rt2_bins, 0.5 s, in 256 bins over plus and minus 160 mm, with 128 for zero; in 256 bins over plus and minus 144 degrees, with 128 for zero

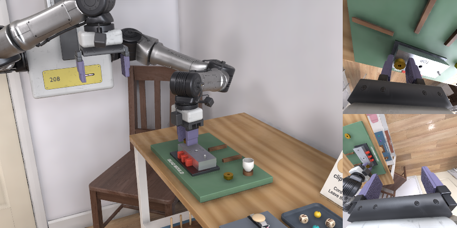R 592 24 324, 0 0 -100, 0 -100 0, 94. L 510 271 72, 0 0 -100, 98 20 0, 32. Camera 1488 -138 527, -89 33 -33, 36 93 -5

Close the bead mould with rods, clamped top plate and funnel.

0 128 128 128 128 128 128 0 128 128 128 128 128 111 218
